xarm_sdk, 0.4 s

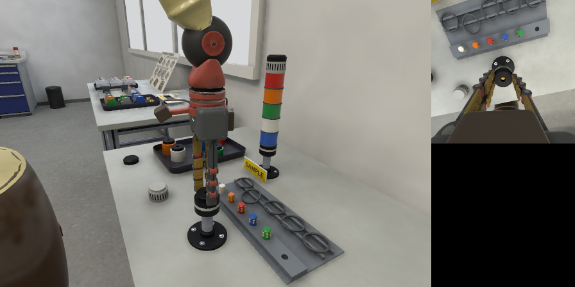R 415 -266 125, 0 0 -100, -56 -83 0, 43. Camera 93 -549 405, 71 58 -39, 63 -77 1
arm.set_servo_cartesian([415.0, -265.7, 124.9, -179.9, 0.1, -34.2])
arm.set_gripper_position(274)

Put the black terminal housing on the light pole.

arm.set_servo_cartesian([413.9, -265.1, 127.4, -179.6, 0.6, -34.2])
arm.set_gripper_position(371)
